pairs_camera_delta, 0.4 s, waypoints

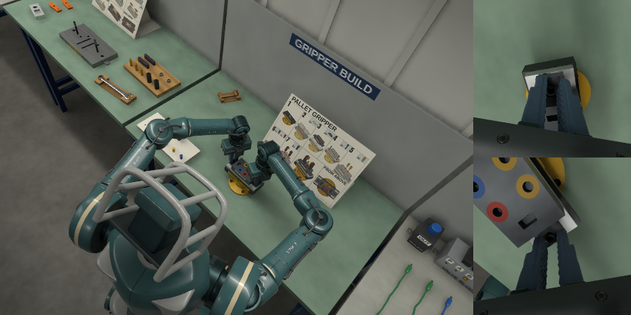R 86 95 1345, -12 56 82, 93 -23 30, 13. L -12 4 1396, -12 57 82, 93 -23 29, 13. Base. Camera 1253, 11 -56 -82

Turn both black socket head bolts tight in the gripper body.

R: position x=+3 y=-3 z=+3 rotation rx=+6.1 ry=-28.5 rz=-41.7 | L: position x=-4 y=+3 z=-2 rotation rx=+5.8 ry=-28.8 rz=-41.6 | base forward=+0 left=+0 turn_left=+0.0
